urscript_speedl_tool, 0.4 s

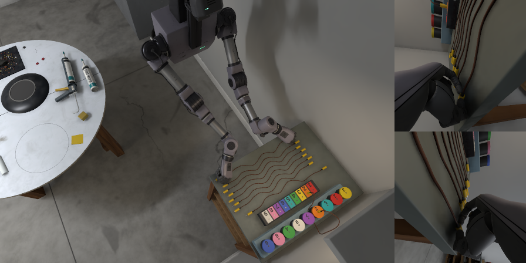R 108 1362 272, -61 71 -34, 39 -10 -91, 1, tips 15 35 108, 22 57 109, 5 43 74, -11 40 66, -27 38 60. L 552 1362 530, 60 72 35, -60 11 80, 1, tips 15 -35 109, 22 -57 110, 5 -44 74, -11 -40 66, -27 -38 59. Base. Camera 1367, -1 92 38, 100 1 0

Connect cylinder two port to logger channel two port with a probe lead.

speedl(in_tool([-0.010, 0.001, -0.016, 0.00, 0.00, 0.00]), a=5) # right
rq_move(255) # right
set_thumb([0.002, 0.014, -0.007]) # right
set_index([-0.001, -0.011, -0.007]) # right
set_middle([0.000, 0.000, -0.010]) # right
set_ring([0.000, 0.000, -0.010]) # right
set_little([0.000, 0.000, -0.006]) # right
speedl(in_tool([-0.010, -0.001, -0.016, 0.00, 0.00, 0.00]), a=5) # left
rq_move(255) # left
set_thumb([0.004, -0.030, -0.016]) # left
set_index([-0.002, 0.025, -0.016]) # left
set_middle([0.000, -0.001, -0.012]) # left
set_ring([0.000, 0.000, -0.009]) # left
set_little([0.000, 0.000, -0.006]) # left
set_base([0.000, 0.000, 0.000])
